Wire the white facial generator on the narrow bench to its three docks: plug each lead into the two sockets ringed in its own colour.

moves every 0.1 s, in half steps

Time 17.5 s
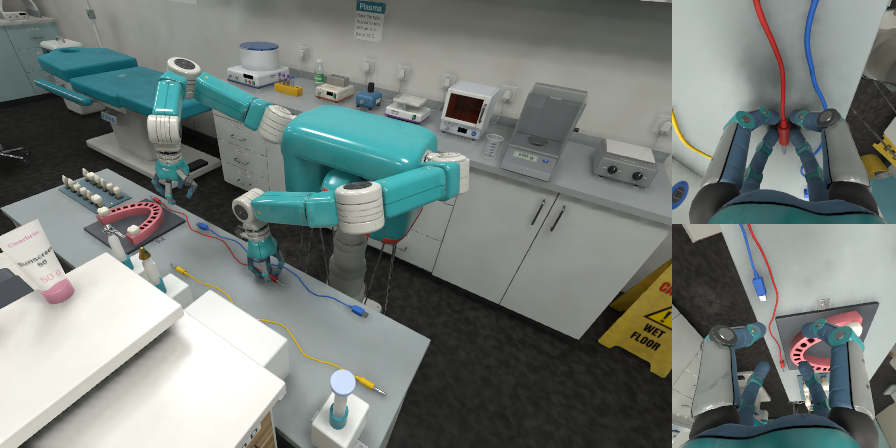C537 R388642460485598514401486494055t500465623i534500623m500534623r466500623e385577523 L462675413516598488489514598020t500517623i515500623m500483624r483500624e516599390

L502508498t500496501i496500501m500501500r501500500
Lt500497501i496500500m500500499r500500499
Lt500496501i495500500
Lt500500499i499500499m500504498r505500498
Lt500495497i491500495m500513495r513500495
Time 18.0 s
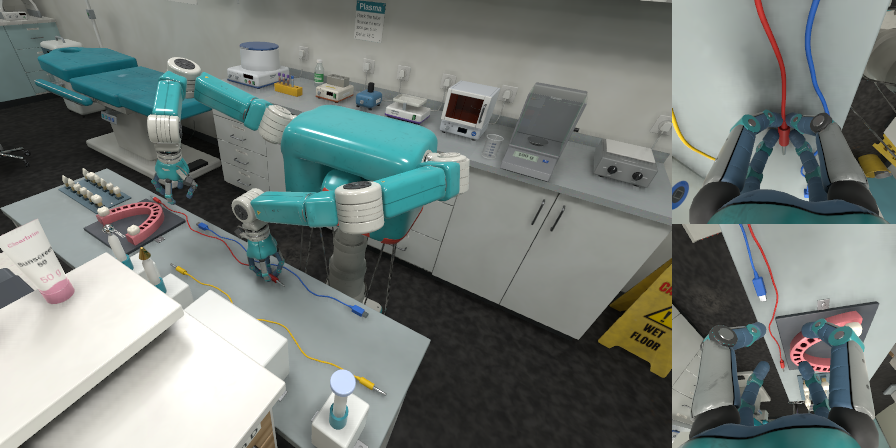C537 R388642460485598514401486494055t500465623i534500623m500534623r466500623e385577523 L461675413516598487489514598015t500512623i511500623m500483623r483500624e516599390

Lt500489493i482500489m500521489r522500489
Lt500485492i478500486m500525486r525500486
L502504498t500486492
L502496496r524500486
R502498500 L501484492
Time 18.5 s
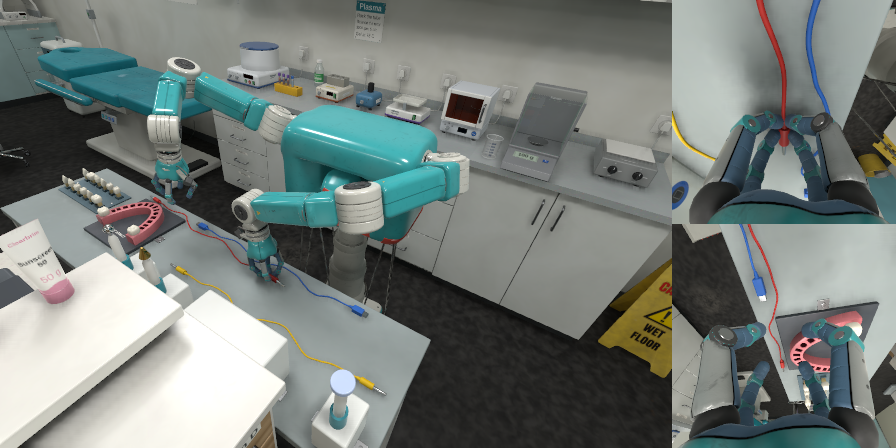C537 R388642460485598514401486494055t500465623i534500623m500534623r466500623e385577523 L462675412516598487489515598011t500510622i509500622m500486623r485500623e516599390

R508500497 L496462483e502474500
R517502492 L493442475t500492496i486500492m500517491r518500491
R526504483 L492428463500504500500
R535508476 L496424449500506500500
R537510474 L503426440500508500500t500491495
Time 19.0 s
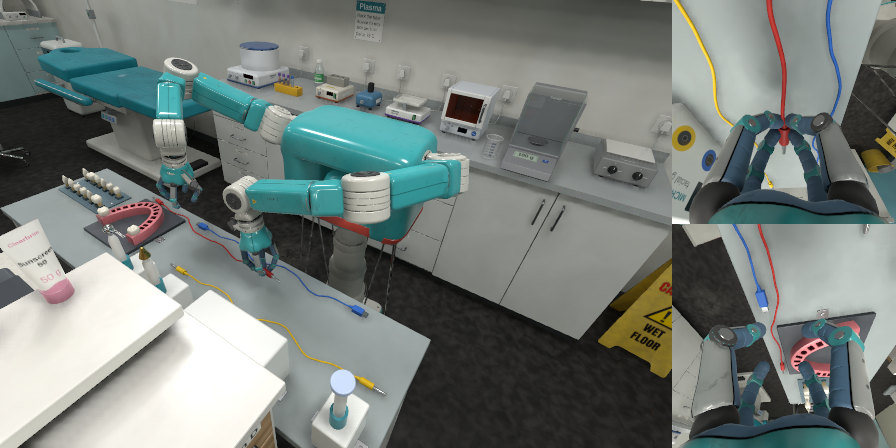C537 R392644457485598514401486494055t500465623i534500623m500534623r466500623e384576518 L460662405516598487491515599011t500511622i509500622m500486623r485500624e519591388

R537510476e499488458 L509430437500510500500
R537510476 L518436432500510500500
R537512474500500502500 L526442430500510500500
R537514474 L536448429500510500500
R537514476 L544452430498510500500
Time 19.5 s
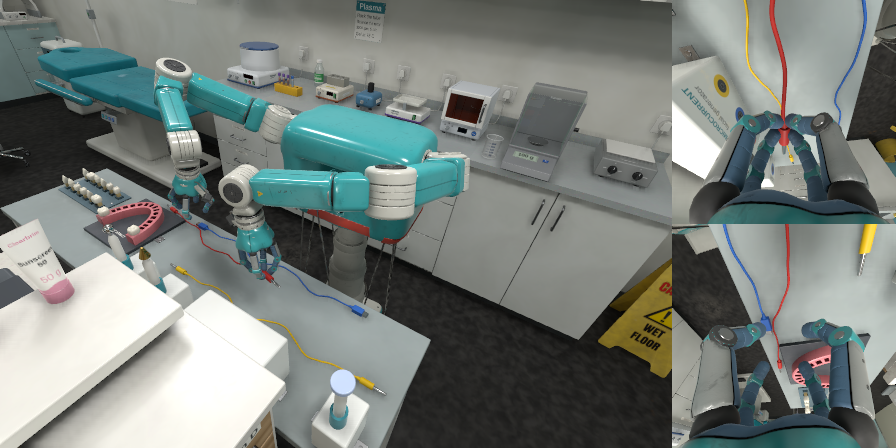C537 R403648449484598514401485494055t500465623i534500623m500534623r466500623e384574505 L466644384515598486501514599011t500511622i509500622m500486623r485500624e529583381

R537518478 L552458431498510500500e560474468
R535522478 L558464434500510500500e566476469
R530526479 L563470439500510500500
R526530483 L569476441498510500500
R519536488e504508464 L573478444498508500500
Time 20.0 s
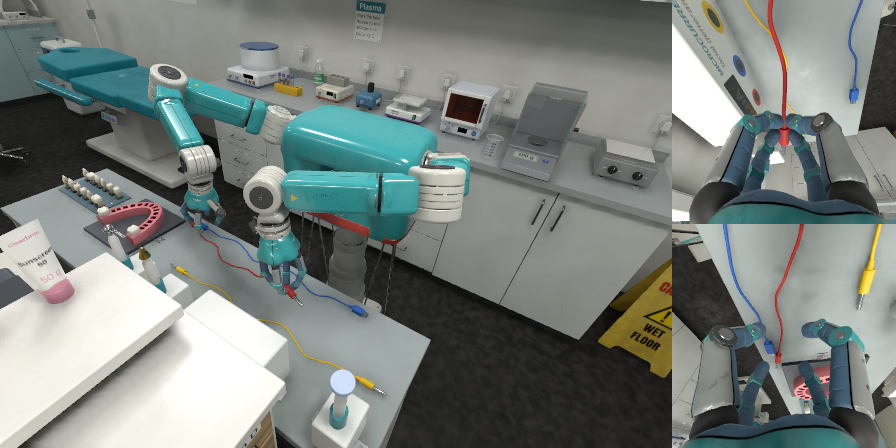C537 R411654443484598514401485494055t500465623i534500623m500534623r466500623e385576493 L480636368514598484509514598011t500511622i509500622m500486623r485500624e547578372

R513538491 L574480448500508500500
R509534495 L567486455
R506530499 L556490466
R502520500 L539492478
R500510502 L523494488
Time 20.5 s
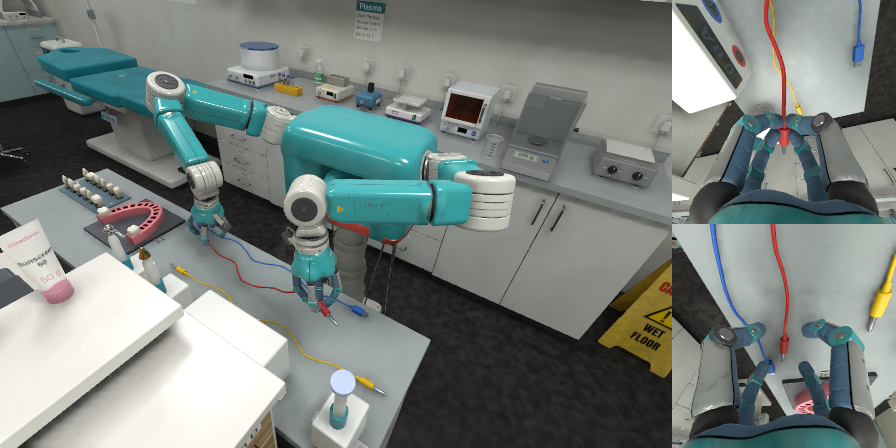C537 R414664441484598514401485494055t500465623i534500623m500534623r466500623e385579487 L498632355513598484514514598011t500511622i509500622m500486623r485500624e564577367

R500504502 L511496495
L504498500
hold
hold
hold
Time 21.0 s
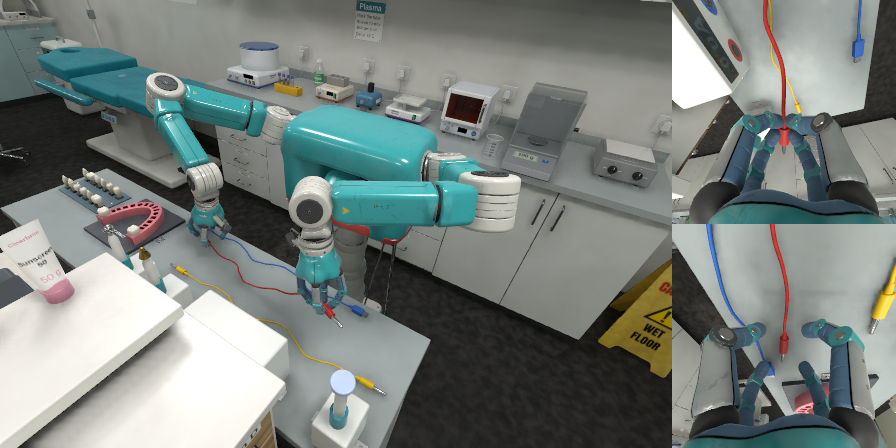C537 R414665441485598514401485494055t500465623i534500623m500534623r466500623e385580487 L499632354513598484514514598011t500511622i509500622m500486623r485500624e565577367

hold
hold
R489510513500504500500t500505500i495500500m500495500r505500500
R477522522500508500500
R477530522498508500500t500505500 L500496502
R486532517t500505500i495500500m500495500r505500500
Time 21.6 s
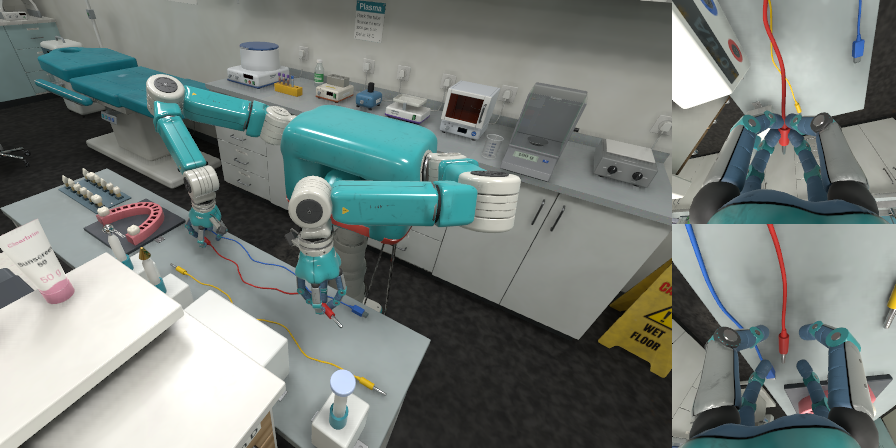C537 R411669444485598515401485498048t500470623i531500623m500531623r469500623e384582490 L499632354513598484514514598011t500511622i509500622m500486623r485500624e565577367

R495528508t500505500i495500500m500495500r505500500
R500524502t500505500i495500500m500495500r505500500
R502518502t500505500i495500500m500495500r505500500
R500512502t500504500i496500500m500495500r505500500
R496512502t500503501i496500501m500495500r505500500
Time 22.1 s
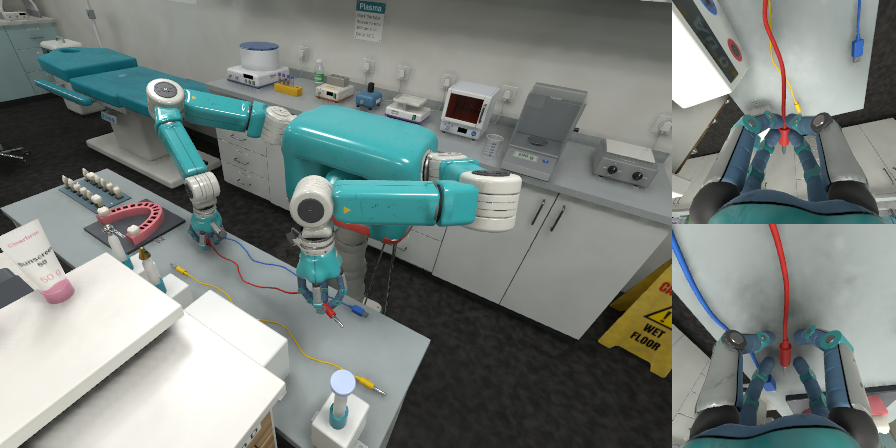C537 R410674445486598514401486499033t500478622i523500622m500524623r476500623e383585490 L500632354513598484514514598011t500511622i509500622m500486623r485500624e565577367

Rt500503501i497500501m500495500r505500500
Rt500502501i497500501m500495500r505500500
R495512506t500502501i497500501m500495500r505500500
Rt500502501i497500501m500495500r505500500
Rt500502502i498500501m500495500r505500500
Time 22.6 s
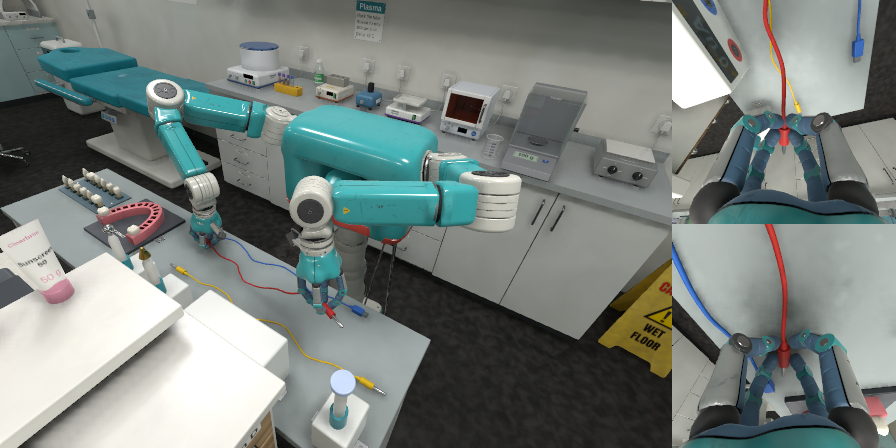C537 R410675444486598513401486499018t500486621i516500622m500517623r483500623e383585489 L500632354513598484514514598011t500511622i509500622m500486623r485500624e565577367

Rt500501502i498500502m500499500r501500500
Ri498500502
Rt500496501i497500501r500500499
Rt500501500i498500499m500494497r506500497
Rt500506497i491500495m500485493r515500493
